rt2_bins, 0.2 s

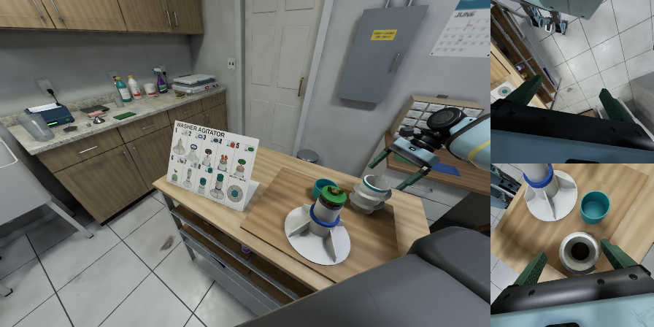R 375 -615 191, 6 49 -87, 99 -11 0, 103. L 227 286 424, 0 0 -100, 0 100 0, 110. Base. Head -17 37. Camera 112 -26 564, 76 -24 -60, -30 -96 0

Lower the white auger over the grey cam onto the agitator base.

0 128 127 124 128 128 127 16 128 128 128 128 128 128 0 128 128 128 128 128
